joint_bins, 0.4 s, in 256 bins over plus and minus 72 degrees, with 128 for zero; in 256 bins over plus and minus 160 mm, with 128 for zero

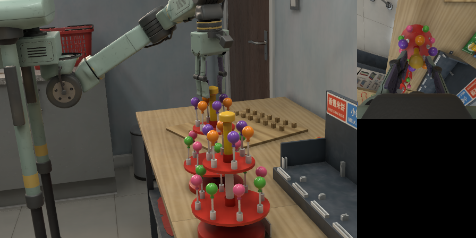R joints -2 119 82 77 63 104 -10, 628 -361 275, 0 0 -100, 94 34 0, 43. Torso joints 621. Base. Camera 358 -1520 544, 14 95 -28, 98 -17 -6

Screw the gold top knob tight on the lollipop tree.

128 127 127 128 129 129 46 92 128 128 128 128
